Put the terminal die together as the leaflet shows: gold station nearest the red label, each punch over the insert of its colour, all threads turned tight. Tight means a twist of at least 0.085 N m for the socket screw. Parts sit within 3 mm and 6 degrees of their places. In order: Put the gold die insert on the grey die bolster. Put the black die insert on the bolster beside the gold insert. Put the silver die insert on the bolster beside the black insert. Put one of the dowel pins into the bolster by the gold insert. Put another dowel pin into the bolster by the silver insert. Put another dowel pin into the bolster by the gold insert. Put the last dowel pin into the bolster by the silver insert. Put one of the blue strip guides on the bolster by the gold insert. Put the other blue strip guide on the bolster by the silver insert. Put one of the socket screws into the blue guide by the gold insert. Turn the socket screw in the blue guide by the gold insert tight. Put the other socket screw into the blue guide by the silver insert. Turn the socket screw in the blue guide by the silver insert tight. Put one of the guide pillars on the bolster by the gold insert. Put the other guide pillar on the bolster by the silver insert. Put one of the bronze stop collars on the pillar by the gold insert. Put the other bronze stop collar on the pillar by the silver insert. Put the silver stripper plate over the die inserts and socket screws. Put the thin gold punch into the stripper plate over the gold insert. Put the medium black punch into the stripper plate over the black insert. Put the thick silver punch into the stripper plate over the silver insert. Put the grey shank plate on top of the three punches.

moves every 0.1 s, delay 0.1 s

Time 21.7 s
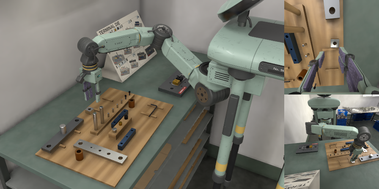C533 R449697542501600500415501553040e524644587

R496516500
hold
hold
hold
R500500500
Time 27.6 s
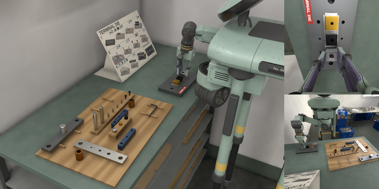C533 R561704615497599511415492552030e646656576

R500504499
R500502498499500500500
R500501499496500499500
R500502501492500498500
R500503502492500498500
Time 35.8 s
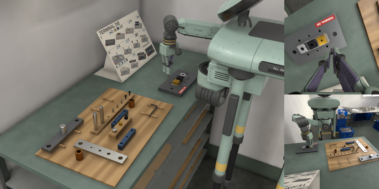C533 R540694601500600500418500443007e628651592

R502523503
R500517501
hold
hold
hold
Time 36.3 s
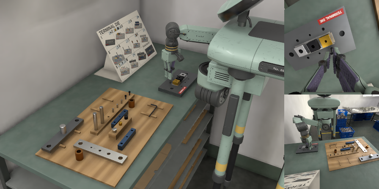C533 R542703603500600500419500442007e630655592

R500502499500499500500
R500505499500499499500
R500506500
R500507500
R500509500
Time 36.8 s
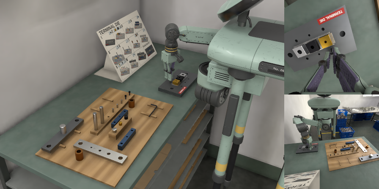C533 R542705603501600500419501441007e630655592

R500510500
R500507500
hold
hold
R500501499500500500511
hold
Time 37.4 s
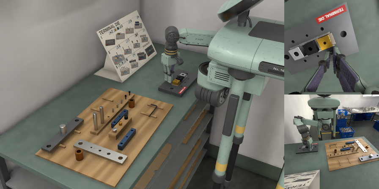C533 R542708603501600501419501441007e630657592

hold
hold
hold
hold
R500493500
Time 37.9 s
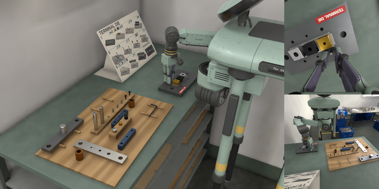C533 R542708603501600501419501441018e630657592

R499480499
R492472493
R480472482
R470479472500501500500
R464490466e466479513
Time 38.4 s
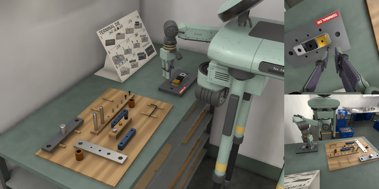C533 R538698600501600501419501441018e627651593

R463498465e463480512
R462499464499501501500
R461499462e454494516
R462499464e450502517
R462499464e449498512
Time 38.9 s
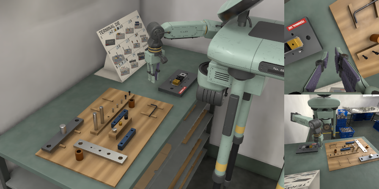C533 R518695581501600501418501443018e606642600

R461499463500501500500e445500510
R462498464e444503508
R462499465499501501500
R462499465e446502499
R462499464500501501500e442507496
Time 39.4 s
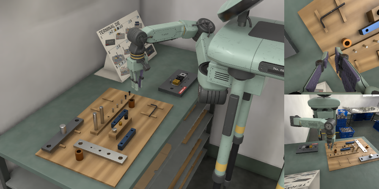C533 R498695562501600500417501444018e576642605

R462499463
R462499464500501501500
R464502465
R467509469
R475516477
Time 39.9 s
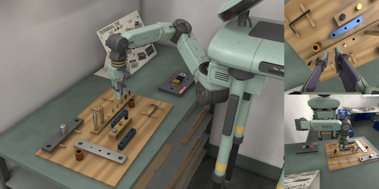C533 R478694543501600501417501445018e547642599

R486521488
R495518496
R500510500
hold
hold
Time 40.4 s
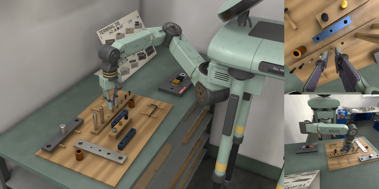C533 R471702536500600500417500445018e538644596

hold
R500500500
R500501500
R500505500499501500500
R500509501
R500511501
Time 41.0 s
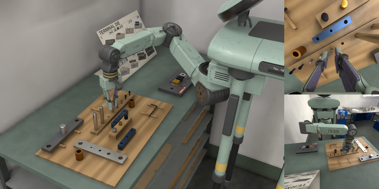C533 R471703536500600500416500445018e538645596

R499509500
R499505500
R500502500
hold
hold
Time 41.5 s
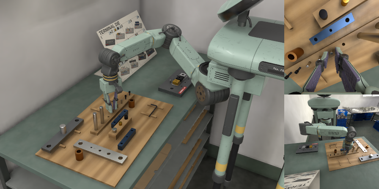C533 R471707536500600499416500445018e538647597

R500500500500500500482
hold
hold
hold
hold
hold
